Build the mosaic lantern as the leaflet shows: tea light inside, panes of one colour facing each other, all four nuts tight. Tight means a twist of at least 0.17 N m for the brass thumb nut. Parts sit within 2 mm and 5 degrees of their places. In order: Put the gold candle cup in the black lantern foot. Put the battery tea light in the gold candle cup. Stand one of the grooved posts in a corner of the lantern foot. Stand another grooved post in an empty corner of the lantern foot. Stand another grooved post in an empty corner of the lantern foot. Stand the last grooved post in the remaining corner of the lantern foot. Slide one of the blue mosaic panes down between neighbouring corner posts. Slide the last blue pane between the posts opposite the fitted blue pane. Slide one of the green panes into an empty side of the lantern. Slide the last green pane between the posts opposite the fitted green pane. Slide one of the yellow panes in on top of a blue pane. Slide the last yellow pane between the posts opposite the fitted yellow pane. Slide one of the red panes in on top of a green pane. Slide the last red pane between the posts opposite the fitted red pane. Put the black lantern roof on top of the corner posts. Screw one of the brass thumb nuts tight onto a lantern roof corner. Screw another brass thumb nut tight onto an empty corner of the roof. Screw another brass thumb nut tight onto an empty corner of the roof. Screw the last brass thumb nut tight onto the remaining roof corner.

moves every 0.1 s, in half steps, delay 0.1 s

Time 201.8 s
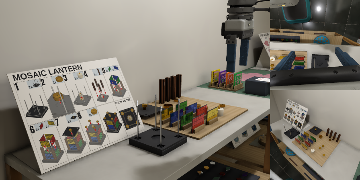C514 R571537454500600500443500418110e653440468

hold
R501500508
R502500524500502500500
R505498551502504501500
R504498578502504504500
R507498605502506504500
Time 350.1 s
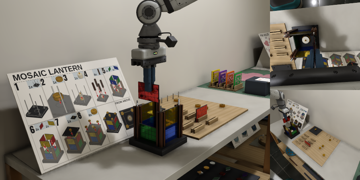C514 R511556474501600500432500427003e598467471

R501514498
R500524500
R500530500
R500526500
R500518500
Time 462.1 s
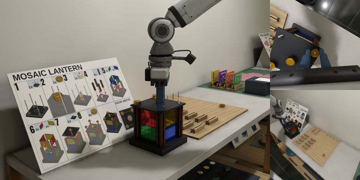C514 R519569467500600500462500408024e600465468

R503498500499618502500
R503498500500616500500
R503498500500616500500
R503498500499618502500
R503498500499618502500
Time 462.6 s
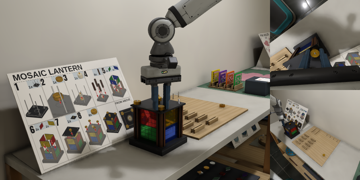C514 R519569467500600501401500487024e600465468

R503498500499616502500
R503498500499616502500
R501498498500616500500
R501498498500616500500
R501498498500608500515
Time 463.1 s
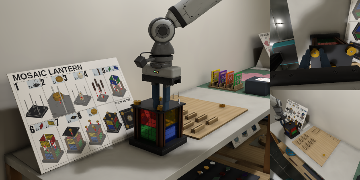C514 R519569467500600500439500580024e600465468

R500498500499570502508
R500498500499528502500
hold
R500500500500492500500
R500500500501452498500
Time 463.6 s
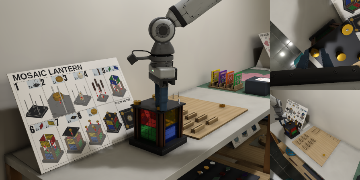C514 R519569467500600500477500597032e600465468

R502500501501410498500
R501500498500390500500
R500500500500386500500
R500498500500384500500
R500500500500384500500
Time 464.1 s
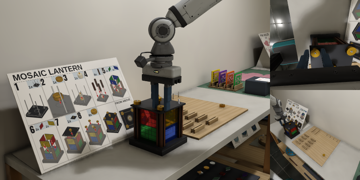C514 R519569467500600500412500548032e600465468

R500500500500384500500
R500500500501384498500
R500500500501384498500
R501500498500384500500
R502498501500384500500
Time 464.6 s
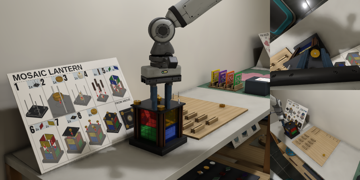C514 R519569467500600500415500448032e600465468

R502498501501384498500
R500500500501384498500
R498500499501384498500
R500500500500384500500
R500500500500384500500
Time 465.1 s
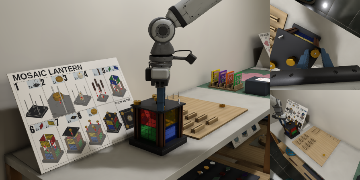C514 R519569467500600501502501400032e600465468

R502500501500384500500
R500498500501384498500
R500498500501384498500
R501500498500384500500
R501500498500384500500
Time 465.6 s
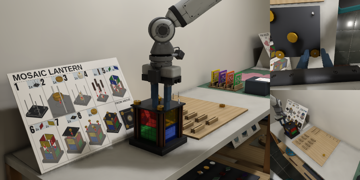C514 R519568467500600500588500452032e600465468

R500500500500384500500
R500500500501384498500
R500500500501384498500
R500498500500384500500
R500500500500384500500
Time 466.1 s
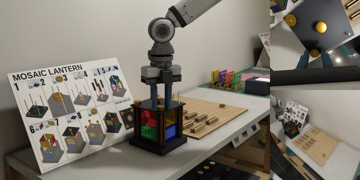C514 R519569467501600500590499543032e600465468

R502500501500384500500
R500500500500392500500
R500498500500430500500
R500500500500472500500
hold
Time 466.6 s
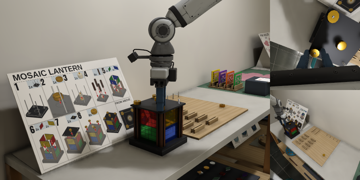C514 R519569467500600500519500598032e600465468

R500500500500500500481
hold
hold
hold
hold
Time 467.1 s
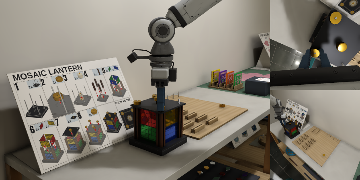C514 R519569467500600500518500598023e600465468

hold
R502500501500548500500
R502500501500594500500
R502500501500614500500
R502500501500616500500
R502500501499618502500
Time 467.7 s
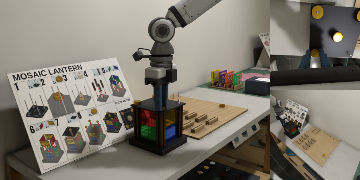C514 R519569467500600500573500569023e600465468

R502498501499616502500
R502498501500616500500
R502498501500616500500
R503498500500616500500
R503498500500616500500
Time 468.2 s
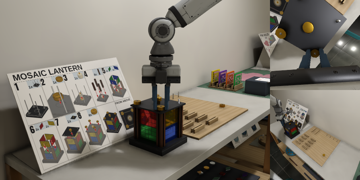C514 R519569467500600500596500471022e600465468

R503498500500616500500
R503498500500616500500
R502498501500616500500
R502498501500616500500
R502498501499618502500
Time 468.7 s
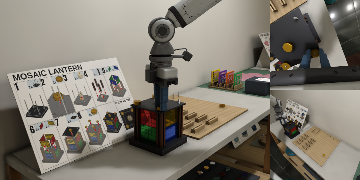C514 R519569467500600500523500403022e600465468

R502498501499618502500
R502498501500616500500
R502498501500616500500
R502498501500616500500
R502498501500616500500
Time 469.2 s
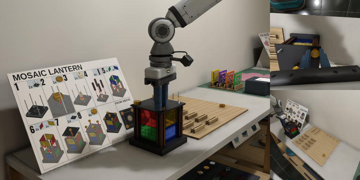C514 R519569467500600500427500432022e600465468

R502498501500616500500
R502498501499616502500
R502498501499616502500
R502498501502616501500
R502498501502616501500
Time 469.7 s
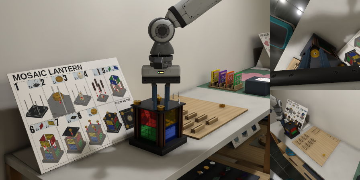C514 R519569467500600500404500529022e600465468

R502498501500616500500
R502498501500616500500
R502498501500608500515
R502498501500570500510
R502498501500528500500
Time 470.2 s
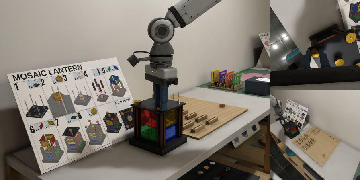C514 R519569467501600500472500596022e599465468

hold
R501500498500492500500
R501500498500452500500
R500498500500410500500
R500498500500390500500
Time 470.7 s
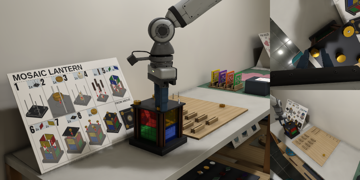C514 R519569467500600500456500590032e600465468

R500500500500386500500
R500500500500384500500
R500500500500382500500
R500500500500384500500
R500500500501384498500
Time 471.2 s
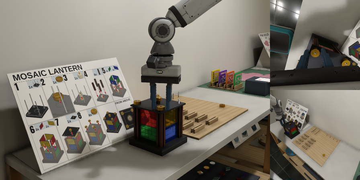C514 R519569467500600500402500518032e600465468

R500498500501384498500
R501500498500384500500
R502500501500384500500
R502500501500384500500
R500498500501384498500
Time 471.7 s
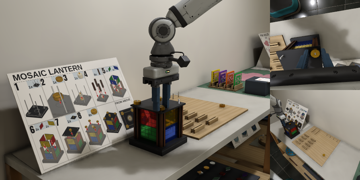C514 R519569467500600500443500418032e600465468

R500500500501384498500
R500500500501384498500
R500500500500384500500
R500498500500384500500
R500498500500392500500
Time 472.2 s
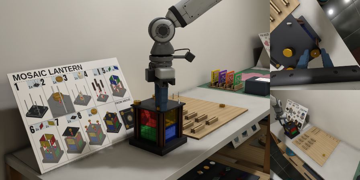C514 R519569467500600500543500410032e600465468

R500500500501430498500
hold
R501500498500496500500
R501498498500500500481
hold
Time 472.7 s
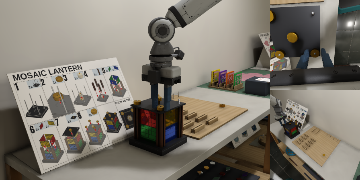C514 R519569467500600500576500435032e600465468

R500500500
hold
hold
hold
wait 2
R503500500500542500500
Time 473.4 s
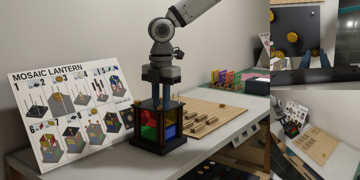C514 R519568467500600500576500435023e600465468

R503500500499584502500
R502500501499604502500
R502500501500606500500
R502500501500606500500
R502500501500606500500
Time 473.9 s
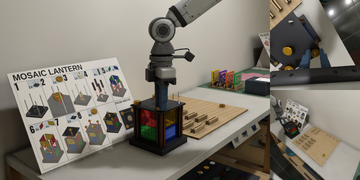C514 R519568467500600500520500402023e600465468

R502500501500606500500
R502500501500606500500
R502500501500606500500
R502500501499606502500
R502500501499606502500
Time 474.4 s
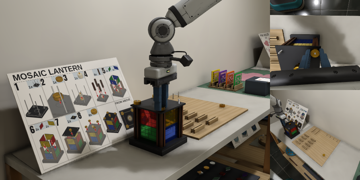C514 R519569467500600501426501433023e600465468

R502500501499606502500
R502500501500600500500
R502500501500592500500
R502500501500586500500
R502500501500580500500
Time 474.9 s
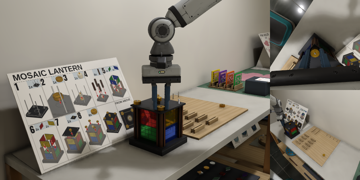C514 R519569467500600500401500515023e600465468

R503500500500574500500
R503500500500566500500
R501500498500544500500
hold
hold
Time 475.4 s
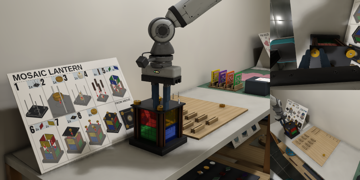C514 R519569467500600500422500562024e600465468

hold
R503500500500528500500
R503500500500550500500
R503500500500540500500
R501498498500516500500
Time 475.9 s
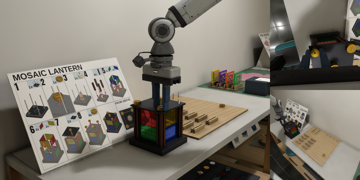C514 R519569467500600500437500577024e600465468

R500498500500504500500
hold
R500498500500504500500
R500498500499526502500
R500500500499548502500
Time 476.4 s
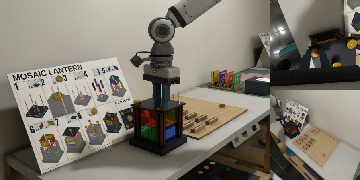C514 R519569467501600500442500581023e600465468

R500500500500538500500
hold
hold
hold
R500500500500504500516
hold
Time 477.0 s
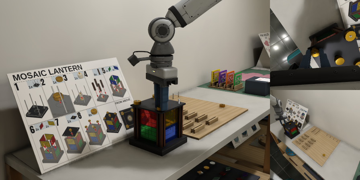C514 R519569467501600500459500591022e600465468

hold
hold
hold
hold
hold
hold
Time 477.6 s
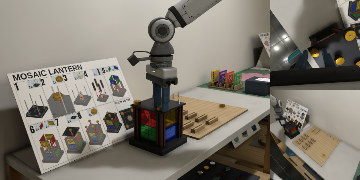C514 R519569467501600500461500592038e600465468

R500488500
R502474501500498500500
R506458505500494500500
R513452512500490500500
R529456529500476500500
R550472547500462500500
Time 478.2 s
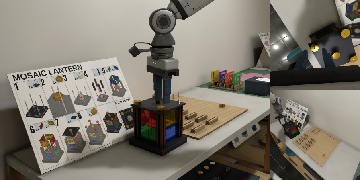C514 R521560469500600500455500590038e605460469

R570494567500446500500
R583514579500434500500
R590524587500428500500
R593526589501426498500
R594528588501426498500
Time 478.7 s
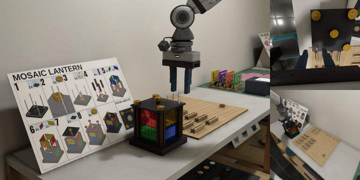C514 R541562488500600500416500554038e619451477

R592528588501426498500
R590528590501426498500
R591528592501426498500
R586530596501424498500
R576528602501422498500
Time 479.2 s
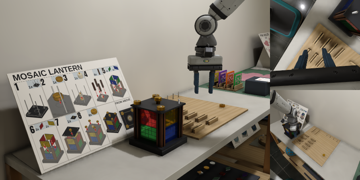C514 R565569511500600500401500490038e629448486

R567530607501422498500
R561530613501422498500
R556530616503420500500
R554530618503420500500
R554532618501420498500
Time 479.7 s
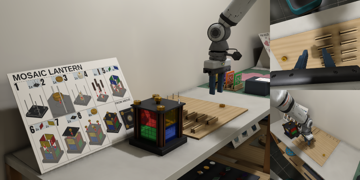C514 R582577539499600500431499427038e631451501

R553532617501422498500
R551536613501424498500
R548538603503430500500
R538540583503444500500
R526538559501460498500
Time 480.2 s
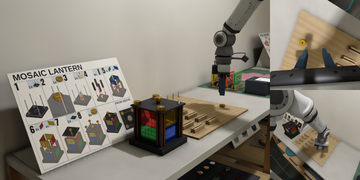C514 R595586567499600500491500400038e632459519

R512532534501476498500
R505524516
R501514506502498501500
hold
hold
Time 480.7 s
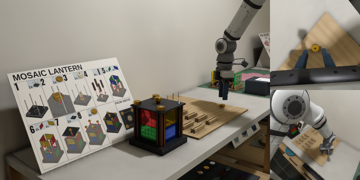C514 R598593573500600500506500400038e631463524

hold
hold
R500506500
R498516499
R498530499
R498536499
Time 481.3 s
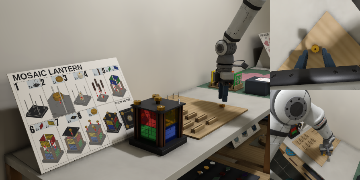C514 R598596573500600500506500400038e629464526

R501534498
R500526500
R500516500
hold
hold
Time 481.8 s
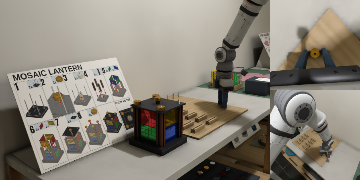C514 R598602573500600500506500400038e627468528

R500498500500500500474
R500500500
hold
hold
hold
hold
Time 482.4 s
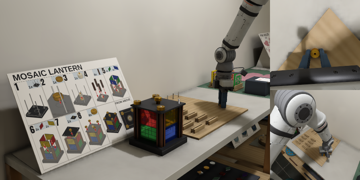C514 R598602573500600500506500400023e627468528

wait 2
R500490497500498500500
R496480492500494500500
R487466480500482500500
R476458465500468500500
R460452443500450500500
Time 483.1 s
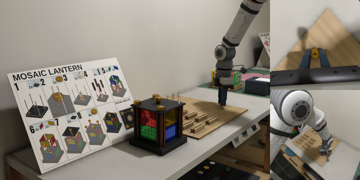C514 R596597570500600500515500401022e628464523

R447452423500434500500
R438452412498424499500
R435454407498418499500
R433456405500414500500
R433458403500414500500
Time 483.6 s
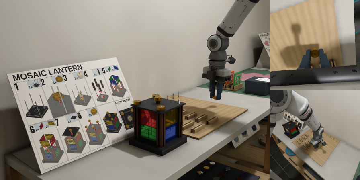C514 R583586552500600500565500424022e625457510

R433456403500414500500
R433456403498414499500
R432456404497414500500
R432456404497414500500
R433456405499414502500
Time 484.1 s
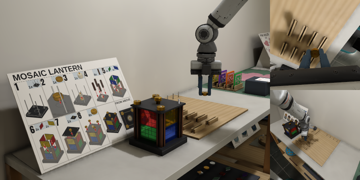C514 R563574524500600500600500500022e623452491

R433456403500414500500
R433458403500414500500
R432458404500416500500
R434460408497418500500
R440466413498422499500
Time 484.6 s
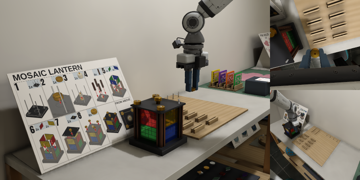C514 R546562500500600501571499570022e619452480

R449478427500436500500
R462490444500450500500
R475498466499470502500
R488506483497484500500
hold
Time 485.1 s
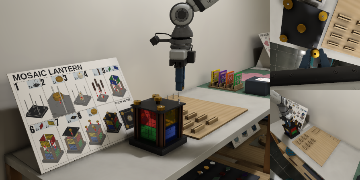C514 R535559485500600501533500594022e615454475

hold
hold
R501506498
R501514498
R500522500
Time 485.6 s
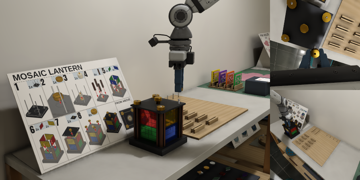C514 R535560484500600500531500595022e614454476

R500526500
R500524500
R500518500
R500512500
hold
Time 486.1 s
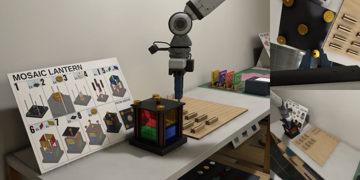C514 R535566484500600500531500595022e611456476

R500504500
hold
hold
hold
R500508500
R500514500500508500500
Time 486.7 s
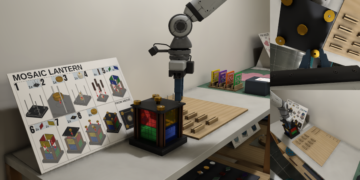C514 R535567484500600500531500595022e611456476

R500512500500546500500
R500504500500588500500
R499498502502610501500
R499498502502616501500
R499498502502616501500
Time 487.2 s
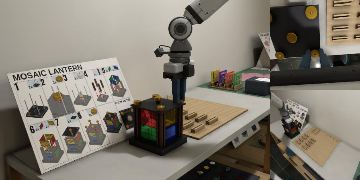C514 R535569484500600500581500558022e610457476

R500498503500616500500
R500498503500616500500
R500498503502616501500
R502498501502616501500
R502498501500616500500
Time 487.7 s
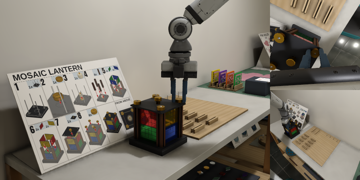C514 R535569484500600500591500459022e610457476

R502498501500616500500
R502498501500616500500
R502498501500616500500
R502498501500616500500
R503498500500616500500
